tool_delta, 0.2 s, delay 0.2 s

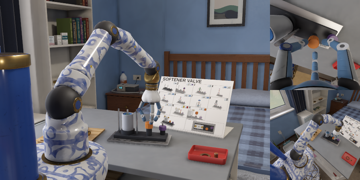R 66 401 1337, -4 100 2, 90 5 -43, 43, tips 0 -30 146, 26 15 146, -26 15 146. Base. Camera 510, 0 19 98, 100 2 0

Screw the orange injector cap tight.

R500500500500500393501t500500500i500501501m500500500 B500500500
